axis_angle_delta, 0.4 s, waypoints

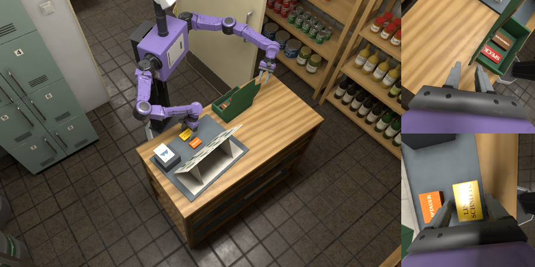R 386 -353 897, -14 -39 -91, -95 32 0, 77. L 686 138 1063, 2 -50 -87, -100 -5 0, 34. Base. Camera 980 -1237 2583, -26 46 -85, 89 46 -2

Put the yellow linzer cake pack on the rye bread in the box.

right position: 0.0 0.0 -0.3; rotation: 0.48 -0.87 -0.08 0.2
left position: 0.0 0.0 0.0
base: 0.0 0.0 0.0
